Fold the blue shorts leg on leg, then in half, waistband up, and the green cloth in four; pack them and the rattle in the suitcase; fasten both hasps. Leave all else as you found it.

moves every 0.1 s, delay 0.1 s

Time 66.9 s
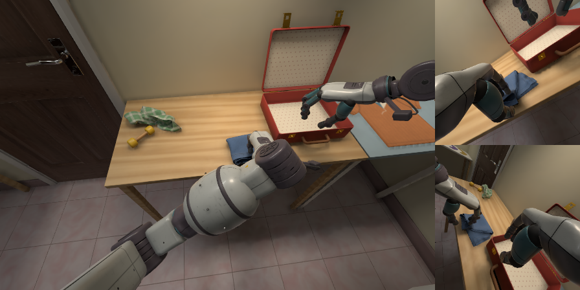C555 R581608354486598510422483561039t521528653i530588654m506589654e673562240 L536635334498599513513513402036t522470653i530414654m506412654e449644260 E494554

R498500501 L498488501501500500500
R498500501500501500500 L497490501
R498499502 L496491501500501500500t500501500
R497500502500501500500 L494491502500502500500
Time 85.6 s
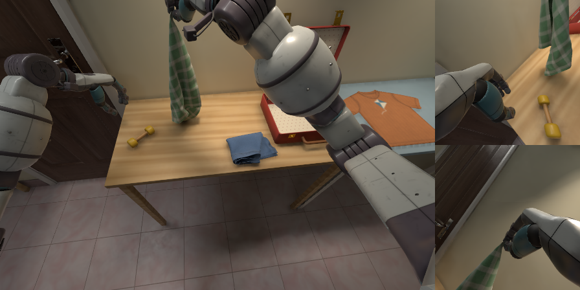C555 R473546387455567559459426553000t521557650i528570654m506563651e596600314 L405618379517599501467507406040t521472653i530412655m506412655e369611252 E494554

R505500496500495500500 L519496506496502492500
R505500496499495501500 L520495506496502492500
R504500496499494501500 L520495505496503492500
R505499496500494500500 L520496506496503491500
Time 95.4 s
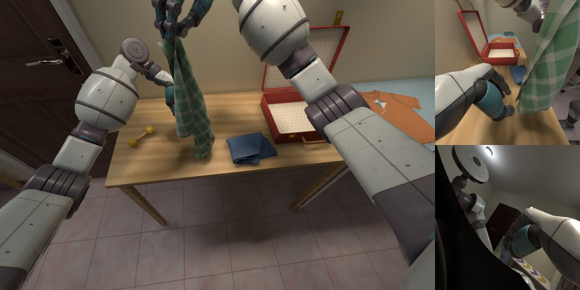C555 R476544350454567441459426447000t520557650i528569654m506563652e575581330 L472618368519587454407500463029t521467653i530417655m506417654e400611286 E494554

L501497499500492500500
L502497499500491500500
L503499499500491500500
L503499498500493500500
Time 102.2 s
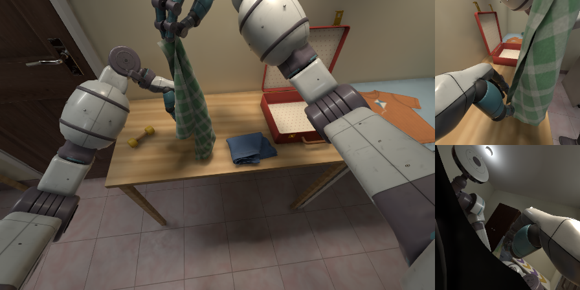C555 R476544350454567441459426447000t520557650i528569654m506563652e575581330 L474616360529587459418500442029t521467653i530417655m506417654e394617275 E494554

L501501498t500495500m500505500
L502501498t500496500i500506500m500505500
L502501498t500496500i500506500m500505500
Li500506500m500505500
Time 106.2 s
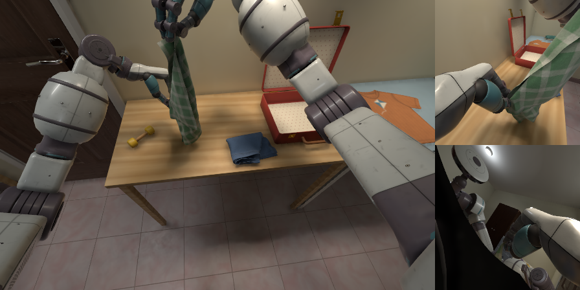C555 R476544350454567441459426447000t520557650i528569654m506563652e575581330 L457609373539587469437500422000t518448652i531437655m505442653e387613274 E494554

L488493502500495500500
L489494501500496500500
L491495500500496500500
hold
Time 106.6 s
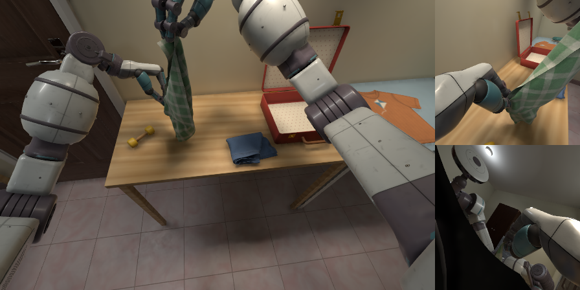C555 R476544350454567441459426447000t520557650i528569654m506563652e575581330 L452606373541587472443500418000t518448652i531437655m505442653e384612271 E494554

hold
L500500500
hold
hold
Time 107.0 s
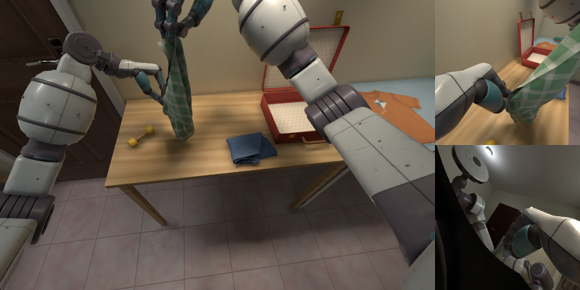C555 R476544350454567441459426447000t520557650i528569654m506563652e575581330 L452606373541587472443500418000t518448652i531437655m505442653e384612271 E494554

hold
hold
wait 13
Lt507471486i497523489m501506496
Lt505489495i498506497m500494500
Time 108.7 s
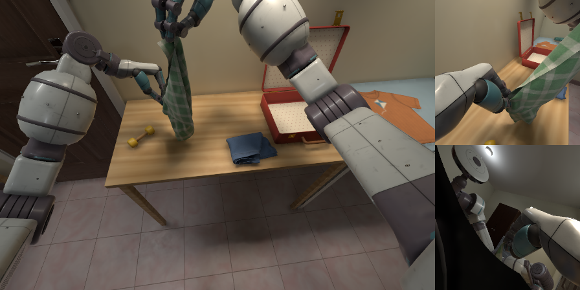C555 R476544350454567441459426447000t520557650i528569654m506563652e575581330 L452606373541587472443500418000t518448652i531437655m505442653e384612271 E494554

Lt503513501i499487500m500485501
Lt503523502i499480500m500475502
Lt503525502i499479499m500479503
Lt501513500i499487499m501487501
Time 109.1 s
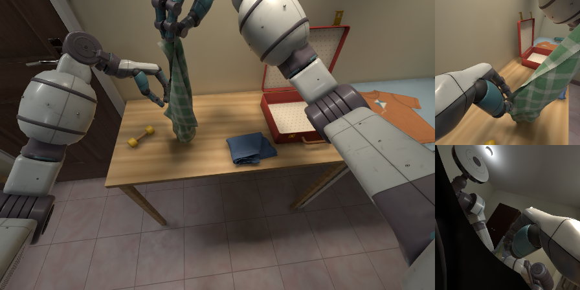C555 R476544350454567441459426447000t520557650i528569654m506563652e575581330 L452606373541587472443500418028t521467654i530418655m505419654e384612271 E494554

Lt500503500i500496500
Lt500499500i500501500
hold
hold
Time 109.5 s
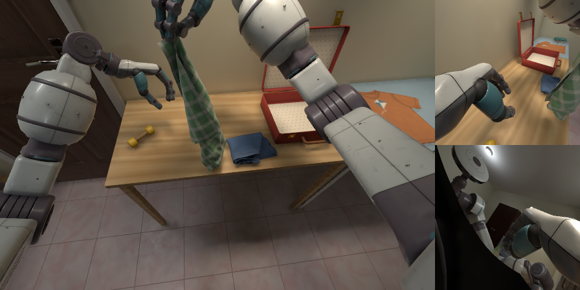C555 R476544350454567441459426447000t520557650i528569654m506563652e575581330 L452606373541587472443500418035t522470653i530414655m506415655e384612271 E494554

hold
L502501501500502500500
L503502501500504500500
L504503501500505500500
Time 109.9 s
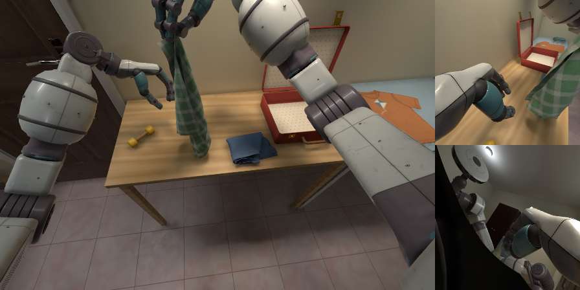C555 R476544350454567441459426447000t520557650i528569654m506563652e575581330 L452606373540587471441500419034t522470653i530415655m506415655e385612272 E494554

L505502502500505500500
L506503502500506500500
L506504502500507500500
L507504502500507500500
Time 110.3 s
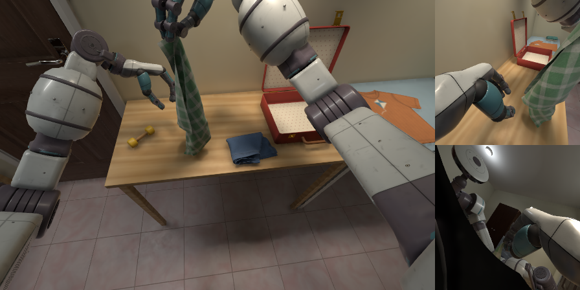C555 R476544350454567441459426447000t520557650i528569654m506563652e575581330 L455608374538587467434500425034t522470653i530415655m506415655e387611276 E494554

L507503503500507500500
L507503502500507500500
L506504502500507500500
L506504502500507500500
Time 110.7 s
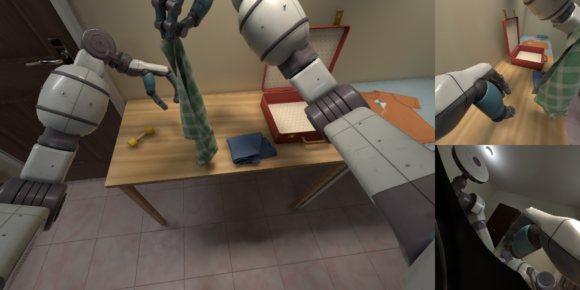C555 R476544350454567441459426447000t520557650i528569654m506563652e575581330 L458609375534587463426500432034t522470653i530415655m506415655e390609280 E494554

L506503502500507500500
L506502502500506500500
L505503502500505500500
L504502501500504500500
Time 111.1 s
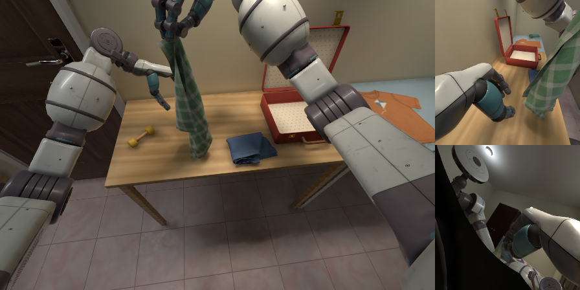C555 R476544350454567441459426447000t520557650i528569654m506563652e575581330 L460610376531587460420501440034t522470653i530415655m506415655e393608283 E494554

L502501501500503500500
L501500500
hold
hold
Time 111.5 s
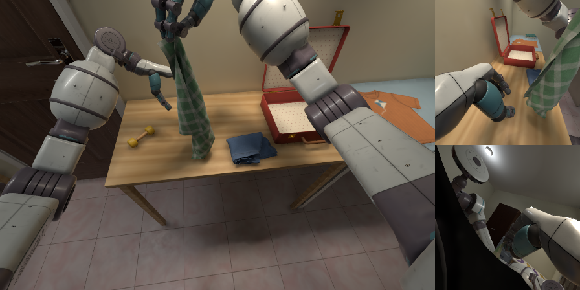C555 R476544350454567441459426447000t520557650i528569654m506563652e575581330 L460611376529587460419500442034t522470653i530415655m506415655e394608284 E494554

hold
hold
hold
hold
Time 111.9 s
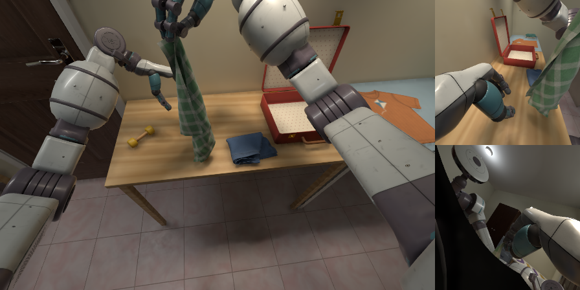C555 R476544350454567441459426447000t520557650i528569654m506563652e575581330 L460611376530587460419501442034t522470653i530415655m506415655e394608284 E494554

hold
hold
hold
hold
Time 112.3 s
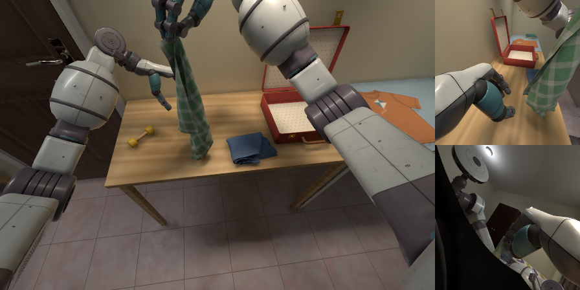C555 R476544350454567441459426447000t520557650i528569654m506563652e575581330 L460611376530587460419501442034t522470653i530415655m506415655e394608284 E494554

hold
hold
hold
hold
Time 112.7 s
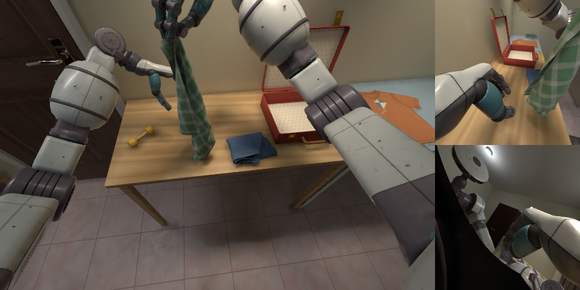C555 R476544350454567441459426447000t520557650i528569654m506563652e575581330 L460611376530587460419501442034t522470653i530415655m506415655e394608284 E494554

hold
hold
hold
hold
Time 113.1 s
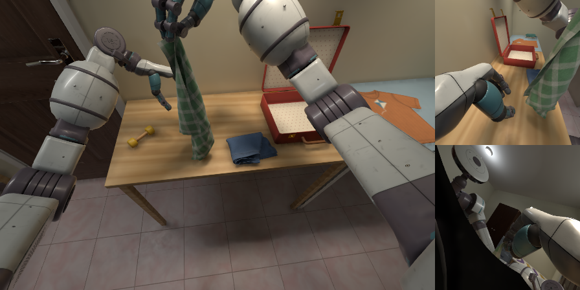C555 R476544350454567441459426447000t520557650i528569654m506563652e575581330 L460611376530587460419501442034t522470653i530415655m506415655e394608284 E494554

hold
hold
hold
hold
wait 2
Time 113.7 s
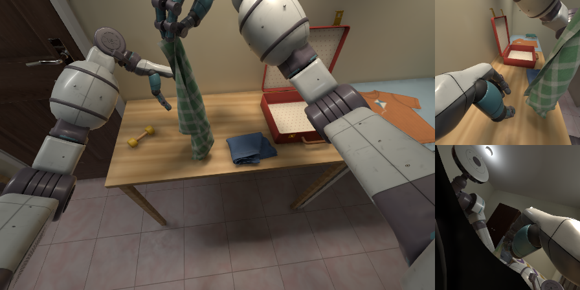C555 R476544350454567441459426447000t520557650i528569654m506563652e575581330 L460611376530587460419501442034t522470653i530415655m506415655e394608284 E494554

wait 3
L503502500500502500500
L507503500500503500500
L509504500500504500500
L510505500500505500500
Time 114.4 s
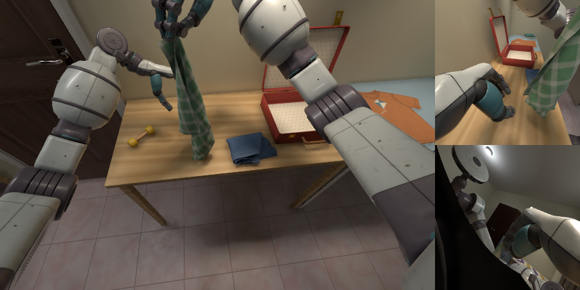C555 R476544350454567441459426447000t520557650i528569654m506563652e575581330 L462612376528587459417501444034t522470653i530415655m506415655e396608286 E494554

L511506499500506500500
L512505498500506501500
L512505498500507501500
L512505497500507500500
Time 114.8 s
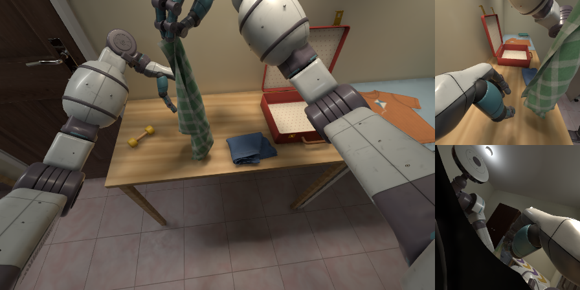C555 R476544350454567441459426447000t520557650i528569654m506563652e575581330 L467614375524587456412500452034t522470653i530415655m506415655e400607288 E494554

L512505496500508500500
L511504495500508500500
L510503495500507500500
L508504495500507500500
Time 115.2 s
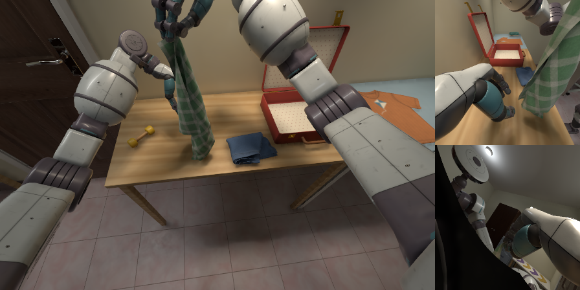C555 R476544350454567441459426447000t520557650i528569654m506563652e575581330 L472616373519587454407500462034t522470653i530415655m506415655e403607291 E494554

L507503494499505500500
L507502493499503500500
L506501492500503500500
L505501491500503500500
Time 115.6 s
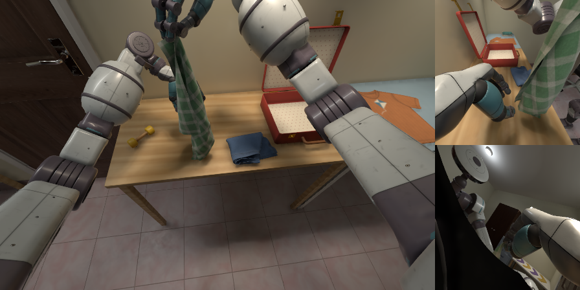C555 R476544350454567441459426447000t520557650i528569654m506563652e575581330 L475617371515587452405500469034t522470653i530415655m506415655e405608291 E494554

L504501492500502500500
L503501492500502500500
L502500493
L501500495500501500500
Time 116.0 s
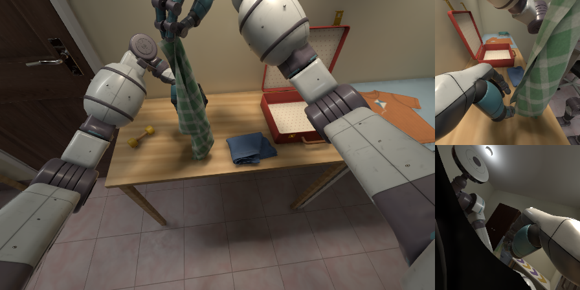C555 R476544350454567441459426447000t520557650i528569654m506563652e575581330 L477617367514587452404500472034t522470653i530415655m506415655e405609290 E494554

hold
L500500499
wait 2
L501501500t500498500i500502500m500502500
L502501499t500495500i500505500m500505500
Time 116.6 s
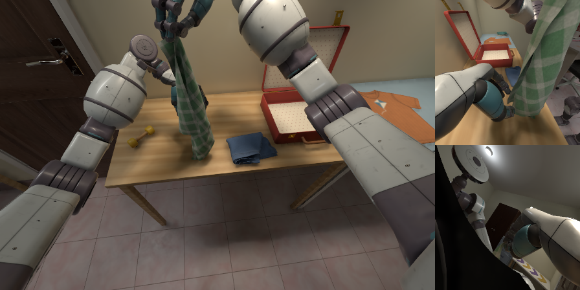C555 R476544350454567441459426447000t520557650i528569654m506563652e575581330 L477617366513587452404500473034t522470653i530415655m506415655e405609290 E494554

L502502498t500495500m500505500
L502502498t500495500i500505500m500505500
L502502499t500496500i500505500m500505500
L502501499t500496500i500505500m500505500
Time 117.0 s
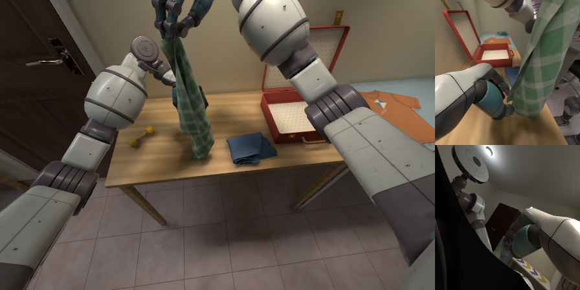C555 R476544350454567441459426447000t520557650i528569654m506563652e575581330 L477618365513587452404500473022t522464653i530421655m506421655e405610289 E494554

L501501499t500496500i500505500m500505500
Lt499496500i500505500m500505500
Lt499496500i500505500m500505500
Lt500496500i500505500m500505500
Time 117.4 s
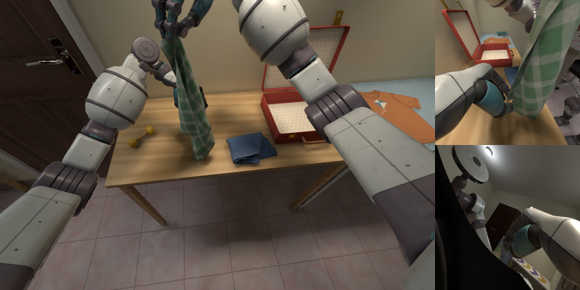C555 R476544350454567441459426447000t520557650i528569654m506563652e575581330 L478619365513587452404500473011t521459653i530427655m506427655e405610289 E494554

Lt500495500i500506500m500505500
Lt500495500i500506500m500505500
Lt500495500i500506500m500506500
Lt500495500i500506499m500506500
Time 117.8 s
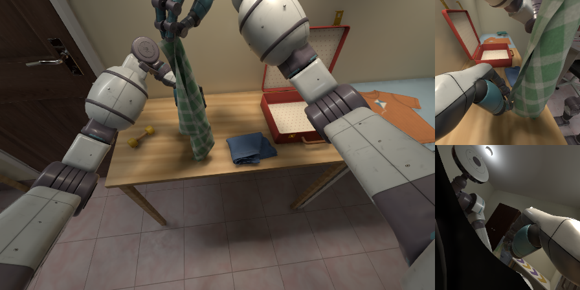C555 R476544350454567441459426447000t520557650i528569654m506563652e575581330 L478619365513587452404500473000t521453653i530434655m506434655e405610289 E494554

Lt500495500i500506499m500505500
Lt500493500
Lt501491498i500507498m500503499
Lt502477491i499516493m500507496
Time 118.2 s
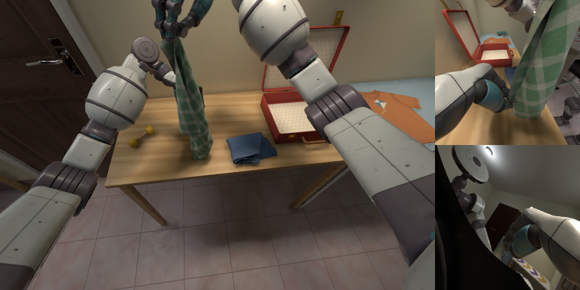C555 R476544350454567441459426447000t520557650i528569654m506563652e575581330 L478619365513587452404500473000t521452655i530435656m506439655e405610289 E494554

Lt504465484i498525489m501511494
Lt505462482i498527487m501511494
hold
hold
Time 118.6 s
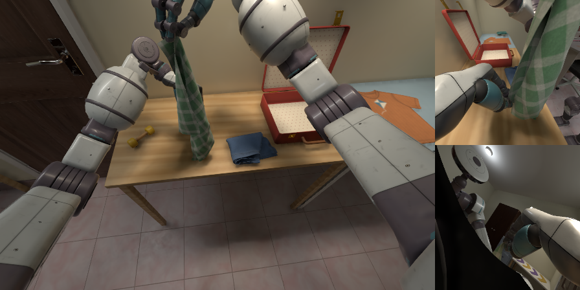C555 R476544350454567441459426447000t520557650i528569654m506563652e575581330 L478619365513587452404500473000t521450654i530436655m505445652e405610289 E494554

Lm502505496
hold
hold
hold
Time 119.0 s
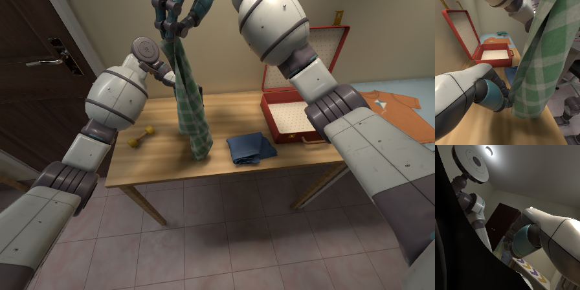C555 R476544350454567441459426447000t520557650i528569654m506563652e575581330 L478619365513587452404500473000t521450654i530436655m506444652e405610289 E494554

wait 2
L498499504500498500500
L495498509500496500500
L493497513500494500500
L492496514500493500500
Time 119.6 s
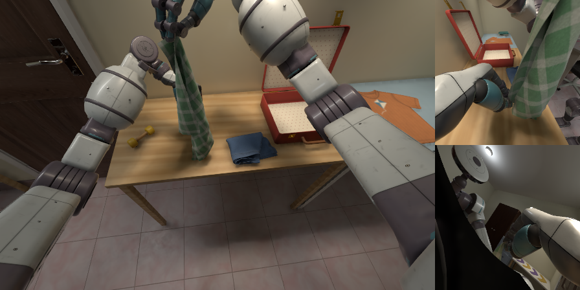C555 R476544350454567441459426447000t520557650i528569654m506563652e575581330 L477618368515587452405500469000t521450654i530436655m506444652e404609290 E494554

L490495514500492500500
L489495513500491500500
L488495510501491500500
L487494507501490500500
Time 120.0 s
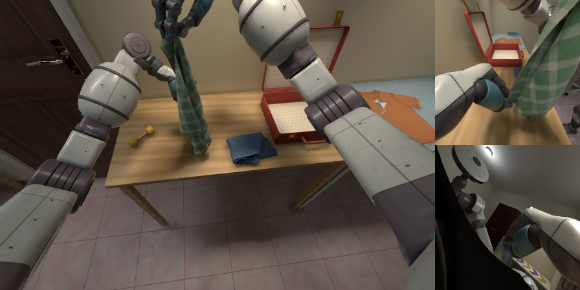C555 R476544350454567441459426447000t520557650i528569654m506563652e575581330 L473616373521586454409500458000t521450654i530436655m506444652e402608289 E494554

L486493505500489500500
L486493505500489500500
L485494504500490500500
L485494503500490500500
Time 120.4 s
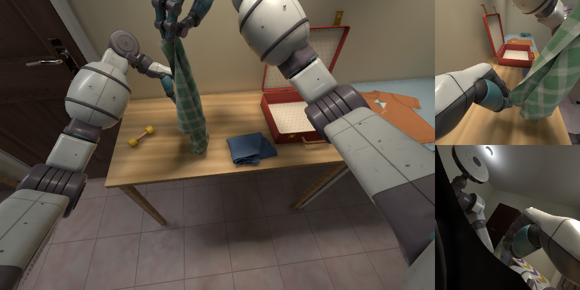C555 R476544350454567441459426447000t520557650i528569654m506563652e575581330 L466613376529587459418500442000t521450654i530436655m506444652e397609285 E494554

L486494502500490500500
L486493501501490500500
L487494500500492500500
L488495499500493500500
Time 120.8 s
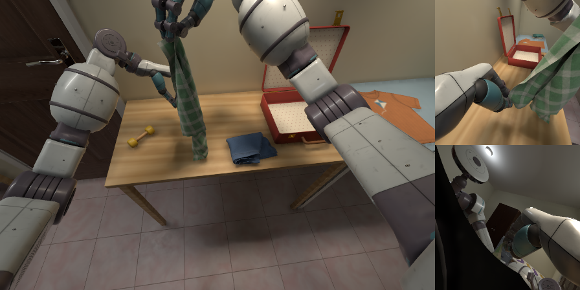C555 R476544350454567441459426447000t520557650i528569654m506563652e575581330 L461610377534587463426500432000t520450654i530436655m506444652e392610281 E494554

L490495500500494500500m501507496
L492496499500495500500
L495498500500497500500e493499496
L498500500
